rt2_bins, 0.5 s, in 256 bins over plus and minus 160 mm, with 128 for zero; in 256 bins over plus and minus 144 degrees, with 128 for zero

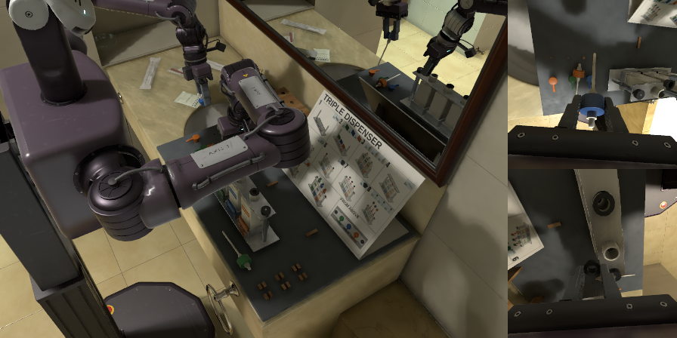R 451 87 206, 3 21 -98, -99 14 -1, 24. L 445 289 234, 0 -30 -95, -5 -95 30, 35. Base. Camera 31 -716 1080, 35 58 -73, 87 -50 1

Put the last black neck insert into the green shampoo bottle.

0 102 122 132 128 128 134 254 128 128 128 128 128 128 255 128 128 128
